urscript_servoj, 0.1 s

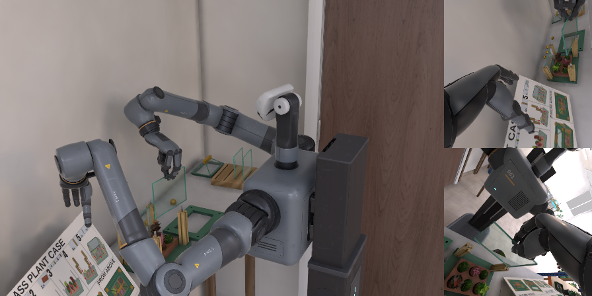R joints 95 32 -49 85 142 -107 -88, 405 74 303, -6 20 -98, -100 4 6, 0, tips 17 39 123, 24 55 125, 6 54 124, -13 42 56. L joints 16 81 32 110 108 -100 -9, 450 401 332, 1 -1 -100, -76 64 -1, 96, tips 17 13 122, 29 -106 123, 6 -107 125, -18 -107 121. Torso joints 573. Camera -451 1290 1015, 44 -81 -39, -88 -47 -3
servoj([1.6646, 0.5556, -0.8597, 1.4849, 2.4867, -1.8725, -1.5350]) # right
rq_move(255) # right
set_thumb([0.017, 0.039, 0.123]) # right
set_index([0.024, 0.055, 0.125]) # right
set_middle([0.006, 0.054, 0.124]) # right
set_ring([-0.013, 0.042, 0.056]) # right
servoj([0.2708, 1.4159, 0.5668, 1.9164, 1.8780, -1.7498, -0.1537]) # left
rq_move(0) # left
set_thumb([0.017, 0.013, 0.122]) # left
set_index([0.029, -0.106, 0.123]) # left
set_middle([0.006, -0.107, 0.125]) # left
set_ring([-0.018, -0.107, 0.121]) # left
set_torso([0.573])

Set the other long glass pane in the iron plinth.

servoj([1.6661, 0.4799, -0.8953, 1.4460, 2.4557, -1.8870, -1.6262]) # right
set_thumb([0.019, 0.058, 0.116]) # right
set_index([0.023, 0.045, 0.121]) # right
set_middle([0.006, 0.045, 0.120]) # right
servoj([0.2740, 1.4184, 0.5646, 1.9176, 1.8805, -1.7486, -0.1500]) # left
